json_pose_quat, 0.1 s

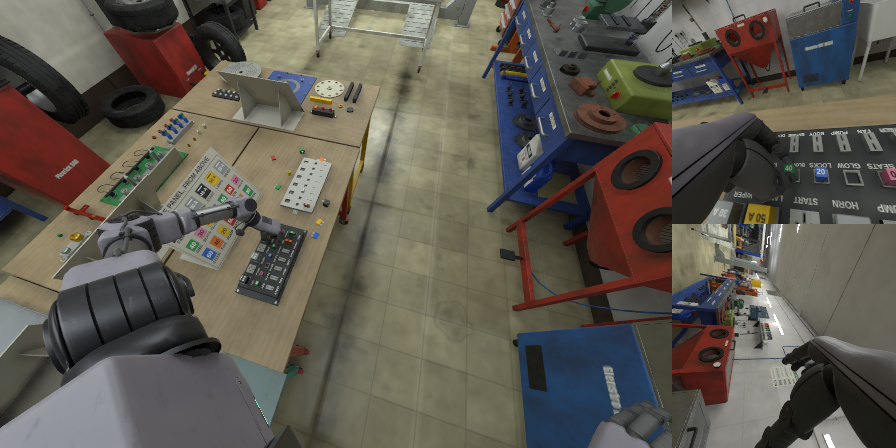R 509 -376 1270, 72 -62 -30, 67 53 52, 96, tips 15 -12 123, 26 105 124, 5 106 125, -16 106 122, -40 102 103. L 239 510 904, -24 -20 -95, -86 49 11, 0, tips 15 -36 124, 21 -57 125, 5 -45 63, -12 -43 55, -28 -40 51. Base. Camera 201 51 1763, 31 38 -87, 78 -63 0
{"right": {"position": [0.509, -0.376, 1.270], "rotation": [0.589, 0.482, 0.647, -0.040], "gripper": 0.096, "thumb": [0.015, -0.012, 0.123], "index": [0.026, 0.105, 0.124], "middle": [0.005, 0.106, 0.125], "ring": [-0.016, 0.106, 0.122], "little": [-0.040, 0.102, 0.103]}, "left": {"position": [0.239, 0.510, 0.904], "rotation": [0.155, 0.503, -0.850, 0.027], "gripper": 0.000, "thumb": [0.015, -0.036, 0.124], "index": [0.021, -0.057, 0.125], "middle": [0.005, -0.045, 0.063], "ring": [-0.012, -0.043, 0.055], "little": [-0.028, -0.040, 0.051]}, "base": [0.000, 0.000, 0.000]}

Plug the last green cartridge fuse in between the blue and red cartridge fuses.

{"right": {"position": [0.509, -0.376, 1.269]}, "left": {"position": [0.238, 0.510, 0.902], "rotation": [0.155, 0.504, -0.850, 0.027], "thumb": [0.018, -0.052, 0.118], "index": [0.020, -0.041, 0.118]}}
